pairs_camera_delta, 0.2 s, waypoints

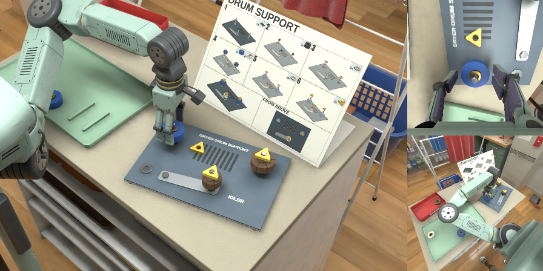R -77 -22 1274, 0 68 73, -41 66 -63, 72. Base. Camera 980, 0 -68 -73

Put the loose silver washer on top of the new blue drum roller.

position x=+0 y=-18 z=-19 grip=+13 | base forward=+0 left=+0 turn_left=+0.0
